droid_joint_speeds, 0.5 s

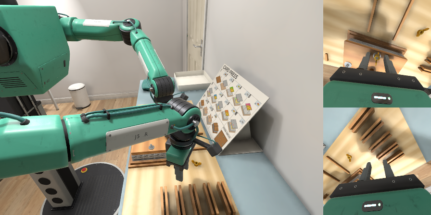R joints 72 55 -88 86 80 -76 -117, 624 -389 922, 0 0 -100, -50 -86 0, 36. L joints 87 -10 -119 63 -79 64 79, 588 -150 895, 0 0 -100, 14 -99 0, 42. Torso joints 739. Base. Camera 575 -731 1360, 0 86 -51, 100 -5 -7

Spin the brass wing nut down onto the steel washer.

[0.00, 0.00, 0.00, 0.00, 0.00, 0.00, 0.00, 0.67, -0.08, -0.20, 0.06, -0.44, 0.07, 0.13, -0.22, 0.62, 0.000, 0.000, 0.000, 0.000]
